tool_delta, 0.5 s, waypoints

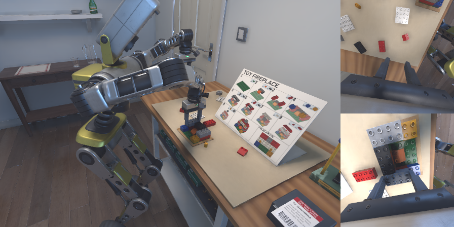R 118 530 792, 1 100 0, -89 1 -45, 63. L 83 366 1033, 0 100 0, -89 0 -46, 41. Base. Camera 588, 0 52 85, 100 -1 0

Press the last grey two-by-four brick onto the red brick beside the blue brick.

R500500504499500499510 L500500501500500500500 B500500500
